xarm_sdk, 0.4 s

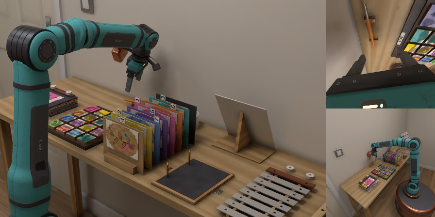R 710 34 128, 10 34 -94, -98 -13 -15, 90. Camera -798 -1003 817, 79 47 -40, 51 -86 0
arm.set_servo_cartesian([709.5, 33.8, 128.4, -170.9, 18.5, -79.2])
arm.set_gripper_position(692)

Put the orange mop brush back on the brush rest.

finish()
